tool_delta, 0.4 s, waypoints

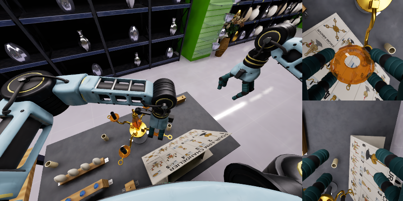R 364 334 338, 0 100 0, 50 0 -87, 58, tips 18 -37 131, 19 37 131, -19 37 131, -19 -37 131. L 26 425 190, -3 100 -1, 23 1 97, 43, tips 19 29 131, 19 -30 131, -19 -29 131, -19 28 131. Base. Head -10 50. Camera 734, 0 77 64, 100 0 0

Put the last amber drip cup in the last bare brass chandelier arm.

R500500500500500500501t500500500i500500500m500501500r500499500 L449538506498498502485t500492499i500514497m500513497r500489498 B500500500
